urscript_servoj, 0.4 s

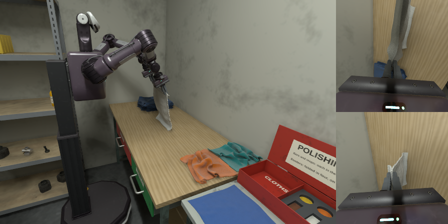R joints 124 18 -118 101 -64 2 82, 562 -56 1130, 44 -1 -90, -90 1 -44, 5. L joints 134 37 -126 109 -62 7 68, 560 173 1168, 43 0 -90, -90 0 -43, 4. Torso joints 818. Base. Camera -4 -1195 1441, 43 83 -34, 89 -45 3
servoj([2.1617, 0.3196, -2.0640, 1.7640, -1.1104, 0.0384, 1.4277]) # right
rq_move(244) # right
servoj([2.3467, 0.6428, -2.2007, 1.8963, -1.0835, 0.1178, 1.1943]) # left
rq_move(245) # left
set_torso([0.818])
set_base([0.000, 0.000, 0.0000])

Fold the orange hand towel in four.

servoj([2.1338, 0.3331, -2.0798, 1.8572, -1.0987, 0.0385, 1.4941]) # right
rq_move(255) # right
servoj([2.3207, 0.6758, -2.2112, 1.9938, -1.0901, 0.1085, 1.2462]) # left
rq_move(251) # left
set_base([0.000, 0.000, 0.0003])
